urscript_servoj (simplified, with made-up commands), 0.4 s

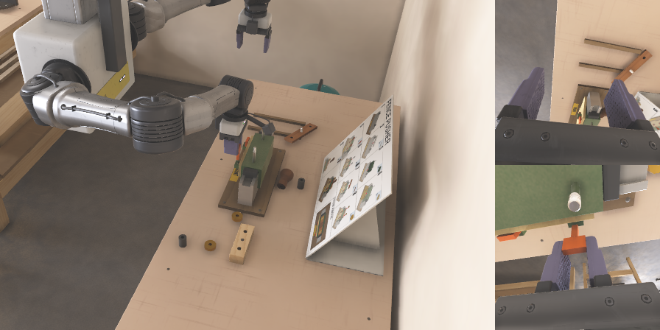R joints 107 26 -109 110 -79 74 -99, 462 -70 136, 0 0 -100, -1 -100 0, 23. L joints 92 65 -70 119 102 -108 -34, 420 321 249, 0 0 -100, 100 -1 0, 75. Torso joints 319. Base. Camera 716 -1164 989, -15 76 -63, 97 24 6
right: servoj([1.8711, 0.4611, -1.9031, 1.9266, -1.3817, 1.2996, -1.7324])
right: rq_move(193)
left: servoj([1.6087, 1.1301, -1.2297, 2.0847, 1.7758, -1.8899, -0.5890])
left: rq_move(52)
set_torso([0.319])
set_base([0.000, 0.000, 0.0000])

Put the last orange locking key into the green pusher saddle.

right: servoj([1.8529, 0.4557, -1.9117, 1.9125, -1.3983, 1.2895, -1.7382])
right: rq_move(255)
